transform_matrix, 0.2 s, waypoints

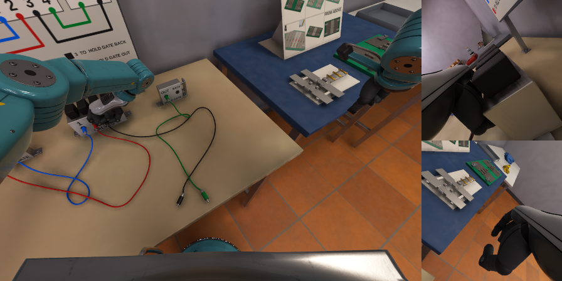R 454 -382 180, 0 0 -100, 50 -87 0, 10, tips 17 29 106, 18 65 107, 6 44 74. L 541 355 30, -11 31 -94, 55 -77 -32, 3, tips 16 -34 105, 18 -58 108, 7 -45 63. Base. Head -1 56. Camera 153 -2 493, 56 -1 -83, -2 -100 0
right matrix: 0.867 0.499 0.001 0.454 0.499 -0.867 -0.001 -0.382 0.000 0.001 -1.000 0.180; gripper: 0.010; thumb: 0.017 0.029 0.106; index: 0.018 0.065 0.107; middle: 0.006 0.044 0.074
left matrix: 0.829 0.549 -0.112 0.541 0.553 -0.772 0.313 0.355 0.085 -0.321 -0.943 0.030; gripper: 0.003; thumb: 0.016 -0.034 0.105; index: 0.018 -0.058 0.108; middle: 0.007 -0.045 0.063
base: 0.000 0.000 0.000
head: -0.021 0.978

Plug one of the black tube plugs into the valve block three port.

right matrix: 0.867 0.499 0.001 0.455 0.499 -0.867 -0.001 -0.382 0.000 0.001 -1.000 0.180; gripper: 0.011; thumb: 0.017 0.028 0.106
left matrix: 0.828 0.549 -0.115 0.540 0.554 -0.771 0.315 0.354 0.084 -0.324 -0.942 0.036; gripper: 0.010; thumb: 0.016 -0.027 0.105; index: 0.017 -0.066 0.107; middle: 0.007 -0.044 0.067
head: -0.018 0.976
